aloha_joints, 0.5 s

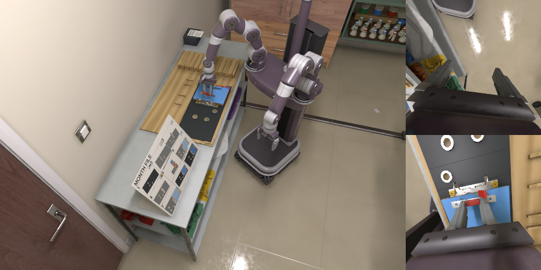R joints 25 17 22 120 32 17 96, 371 -298 99, 16 9 -98, 47 -88 -1, 31. L joints 7 10 38 99 0 33 -7, 403 229 113, 0 0 -100, 0 100 0, 94. Torso joints 685. Base. Camera 1205 740 1482, -34 -47 -81, -75 66 -6
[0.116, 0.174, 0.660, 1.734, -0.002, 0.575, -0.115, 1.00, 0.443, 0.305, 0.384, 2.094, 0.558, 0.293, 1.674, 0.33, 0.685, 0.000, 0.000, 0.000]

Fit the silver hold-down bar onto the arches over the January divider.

[0.116, 0.174, 0.660, 1.734, -0.002, 0.575, -0.115, 1.00, 0.478, 0.233, 0.592, 1.997, 0.873, 0.272, 1.299, 0.00, 0.685, 0.000, 0.000, 0.000]
